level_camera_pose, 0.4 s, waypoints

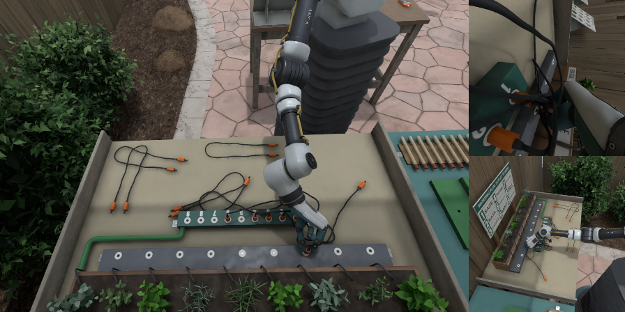R 174 702 166, -14 65 -75, 98 0 -18, 1, tips 12 35 125, 16 58 126, 7 45 63, -10 43 56, -22 41 51. Base. Camera 758, -4 83 56, 100 4 0
R543676291486565425598500482001t500500500i500500500m500500500r500500500l500500500 B500500500

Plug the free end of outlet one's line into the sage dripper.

R542679292486565426598501482000t506530487i506469485
